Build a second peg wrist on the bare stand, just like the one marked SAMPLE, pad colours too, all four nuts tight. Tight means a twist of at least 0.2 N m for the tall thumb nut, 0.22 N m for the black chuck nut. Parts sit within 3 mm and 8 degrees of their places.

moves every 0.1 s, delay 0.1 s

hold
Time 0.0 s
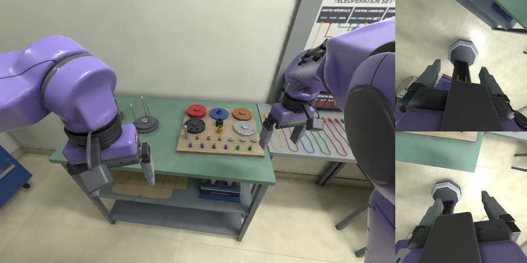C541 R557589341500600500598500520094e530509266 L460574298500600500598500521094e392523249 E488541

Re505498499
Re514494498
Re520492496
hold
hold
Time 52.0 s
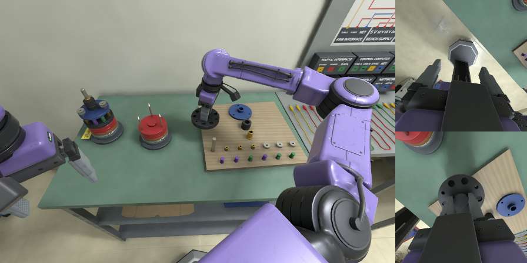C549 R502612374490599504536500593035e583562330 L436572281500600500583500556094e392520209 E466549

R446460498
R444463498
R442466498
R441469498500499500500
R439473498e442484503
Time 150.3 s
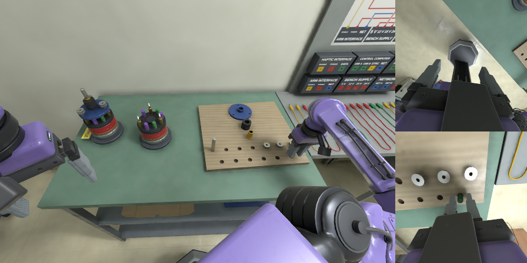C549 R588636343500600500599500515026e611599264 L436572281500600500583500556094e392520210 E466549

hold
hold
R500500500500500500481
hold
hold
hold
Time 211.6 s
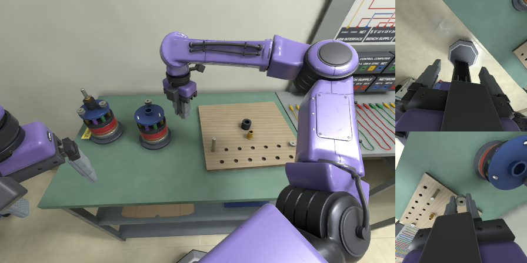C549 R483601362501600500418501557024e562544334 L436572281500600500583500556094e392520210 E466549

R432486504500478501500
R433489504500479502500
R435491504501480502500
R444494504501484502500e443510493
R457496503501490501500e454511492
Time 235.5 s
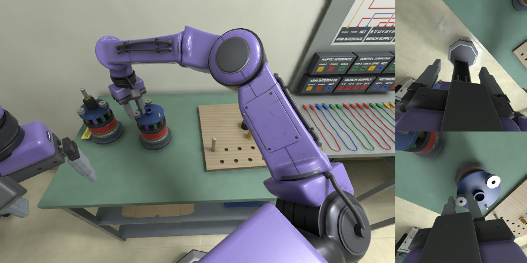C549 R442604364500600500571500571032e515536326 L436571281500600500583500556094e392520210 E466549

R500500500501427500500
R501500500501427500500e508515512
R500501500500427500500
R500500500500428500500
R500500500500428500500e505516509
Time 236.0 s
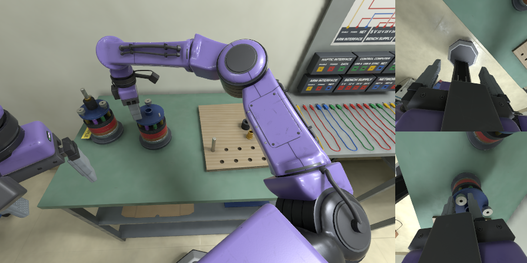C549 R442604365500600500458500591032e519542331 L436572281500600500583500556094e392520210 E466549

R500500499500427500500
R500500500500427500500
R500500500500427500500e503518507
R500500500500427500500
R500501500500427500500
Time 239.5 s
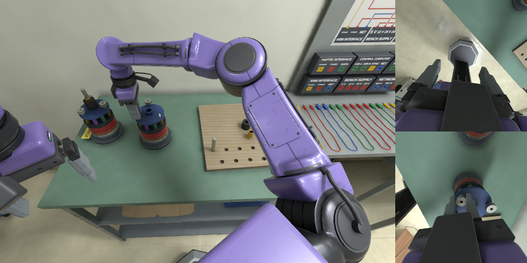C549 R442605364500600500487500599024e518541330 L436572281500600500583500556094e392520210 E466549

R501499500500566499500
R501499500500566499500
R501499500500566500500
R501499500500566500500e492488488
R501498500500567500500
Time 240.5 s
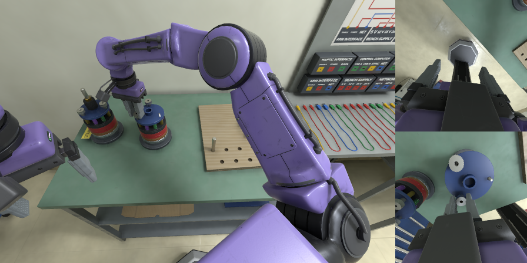C549 R442605364500600500595500469024e511531320 L436572281500600500583500556094e392520210 E466549

hold
hold
hold
R500500500500497500510
R501500500500492500508
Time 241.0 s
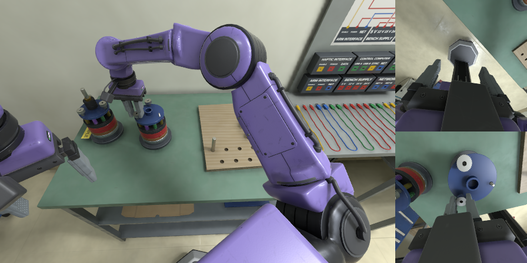C549 R442605365500600500599500490029e511532321 L436571281500600500583500556094e392520210 E466549

R501500500500477500500
R500500499500463500500
R500500499500452500500
R500500500500450500500
R500500500500454500500
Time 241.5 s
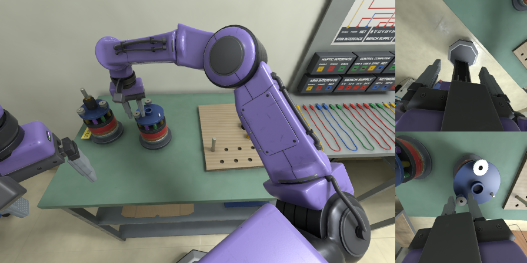C549 R442605364500600500594500535032e513533322 L436571281500600500583500556094e392520210 E466549

R500500500500461500500e507507509
R500500500500475500500
hold
hold
R500500500500500500481
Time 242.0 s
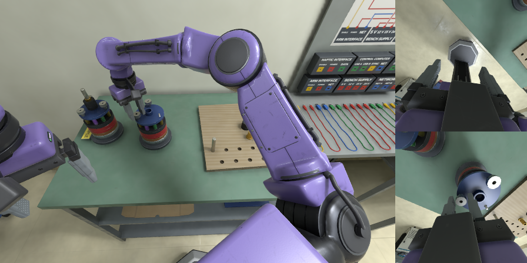C549 R442605364500600500570500572032e515536326 L436572281500600500583500556094e392520210 E466549

hold
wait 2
R501500500500503500500
R501500500500515500500
R500500500500530500500
R500500500500541500500
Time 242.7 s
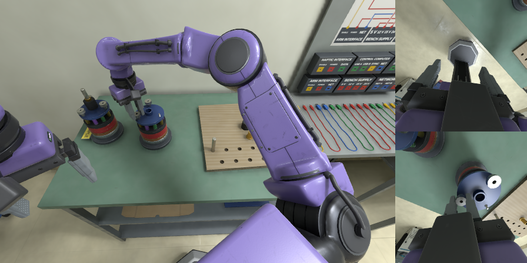C549 R442605364500600499573501569024e515536326 L436572281500600500583500556094e392520210 E466549

R500499500500545500500
R500499500500545500500e495493492
R500499500500545500500
R500499500500545500500
R500500500500545500500
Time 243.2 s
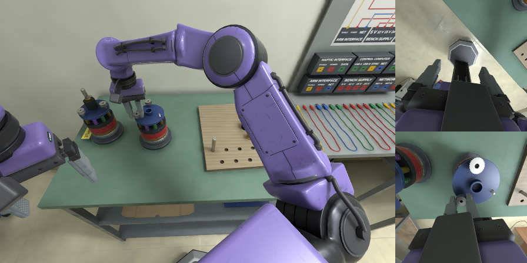C549 R442605364500600499599500511025e512533322 L436572281500600500583500556094e392520210 E466549

R500500500500545500500
R500500500500545500500
R501500500500545500500
R501499500500543500500e494497493
R501499500500534500500
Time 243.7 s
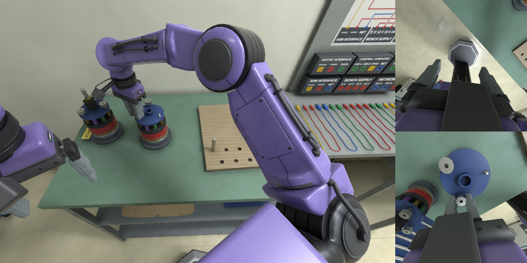C549 R442605364500600500588500452025e509530317 L436572281500600500583500556094e392520210 E466549

R500499500500522500500
R500499500500511500500
hold
hold
hold
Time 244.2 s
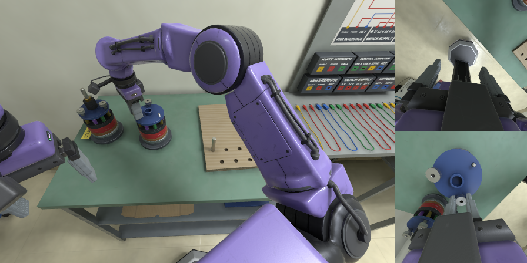C549 R442605364500600500563500422025e507529316 L436572281500600500583500556094e392520210 E466549

R500500500500500500510
R500500500500500500508
hold
hold
R501494500
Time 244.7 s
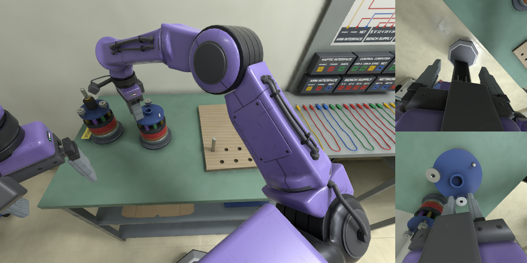C549 R442605364500600500562500422032e507529316 L436572281500600500583500556094e392520210 E466549

R502484499
R514479499500497500500
R534484498500492500500
R553493498500485500500
R564501498500478500500
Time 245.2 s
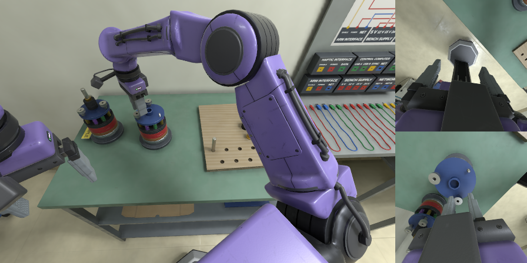C549 R449599364500600500567500425032e512525315 L436572281500600500583500556094e392520210 E466549

R567505497500474500505e559479504
R567508497500473499500e561486505
R566510496499473499500
R566511496499473499500
R567512496499472499500
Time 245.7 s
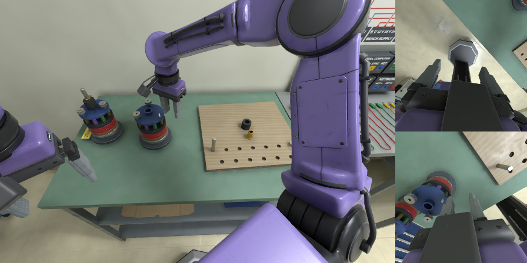C549 R477602363499600500590501456037e537516315 L436572281500600500583500556094e392520210 E466549

R567512497500472499500
R567513497500472499500e564511497
R566513497500473499500e565516495
R558512497500476499500
R545510497500481499500e545518495
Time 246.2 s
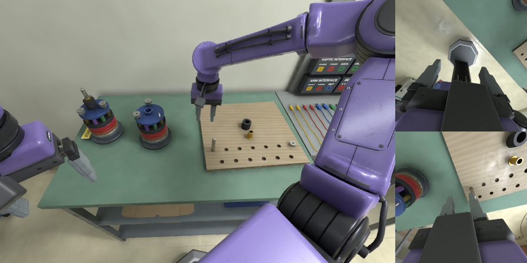C549 R503606361499600500600501492037e565518314 L436572281500600500583500556094e392520210 E466549

R532508497499486499500e543530503
R525507497499489499500e553558513
R524506499499490499500e557583518
R526506501500490499500e551593514
R533507501500488499500e540602506
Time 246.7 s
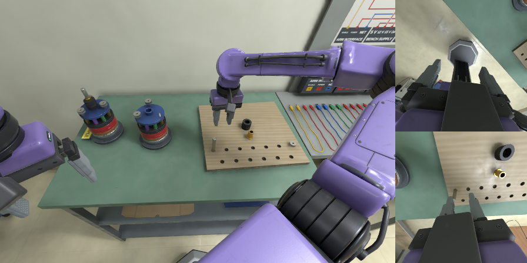C549 R519610360499600499599501516037e588537316 L436572281500600500583500556094e392520210 E466549

R538509499501486499500
R543511498500483499500e521604486
R551513499501479499500e514587475
R560515499500476498500e514564465
R567517497500474498500e515546458
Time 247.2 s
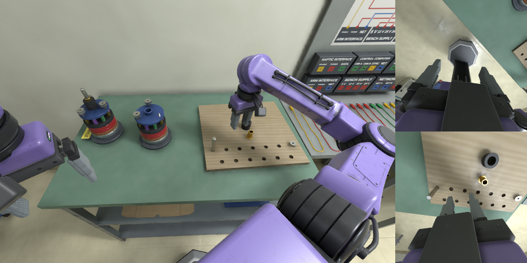C549 R537614359498600500591502542037e601582313 L436572281500600500583500556094e392520209 E466549

R568517497500474498500e515532456
R568517496500473498500e514523456
R567517497500473498500e511518458
R567518497500473498500e508515461
R566519497500473498500e506513464
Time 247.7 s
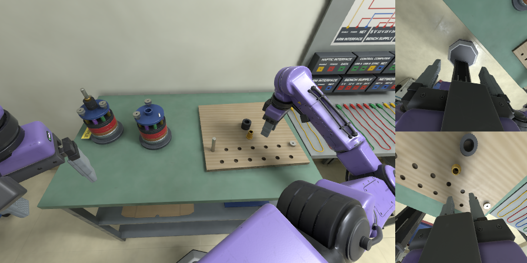C549 R565621358499600500567501574037e607599295 L436572281500600500583500556094e392520210 E466549

R563519496500474499500e504511468
R559519496500477499500e502508474
R547516497500484499500e502504480
R535512498e502501487
R520507499
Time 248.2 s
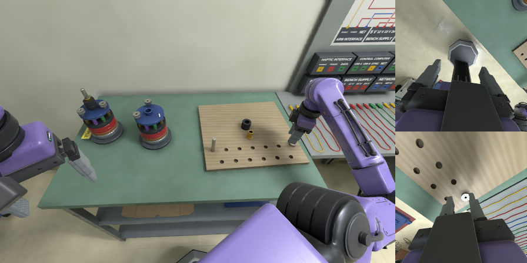C549 R590629357499600500539500592037e608604281 L436572281500600500583500556094e392520210 E466549

hold
hold
hold
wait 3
R500510501e499501499
R501520502e498504497
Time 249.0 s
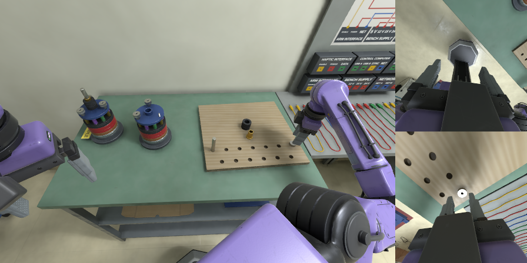C549 R594630357500600500538500593037e609604279 L436571281500600500583500556094e392520210 E466549

R501527502e498504495
R501524501e499503495
R500516500e500501496
hold
hold
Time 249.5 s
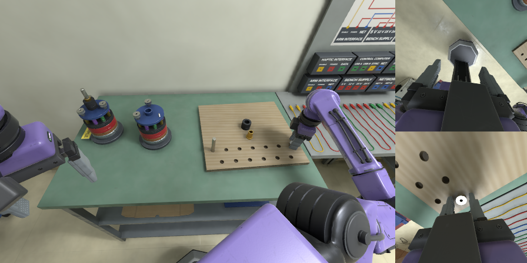C549 R594639357500600500538500592037e608605277 L436572281500600500583500556094e392520209 E466549

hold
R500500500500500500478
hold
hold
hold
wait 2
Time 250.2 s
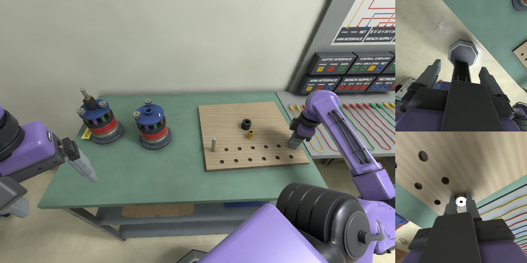C549 R594640358500600500538500593025e608605277 L436572281500600500583500556094e392520210 E466549

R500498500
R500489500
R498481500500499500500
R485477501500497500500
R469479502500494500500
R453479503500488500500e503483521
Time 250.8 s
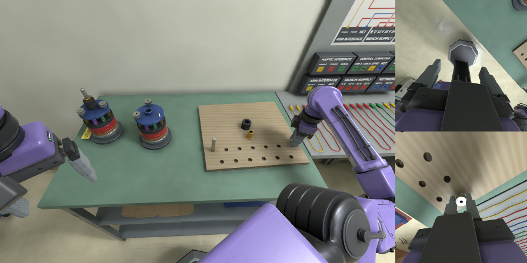C549 R593636358500600500537500593025e610602278 L436572281500600500583500556094e392520210 E466549

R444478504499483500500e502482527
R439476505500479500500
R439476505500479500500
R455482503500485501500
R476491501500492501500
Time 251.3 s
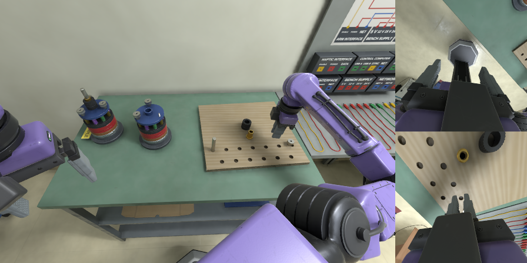C549 R569625359501600500513500599015e611593290 L436572281500600500583500556094e392520209 E466549

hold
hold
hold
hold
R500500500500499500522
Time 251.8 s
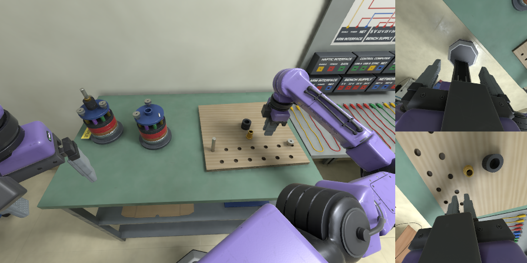C549 R563623360500600500506500600015e610590294 L436571281500600500583500556094e392520210 E466549

R506499499500495500500
R513499498500489500500
R521500498500480500500
R526503497500472500500
R529506497500466500500
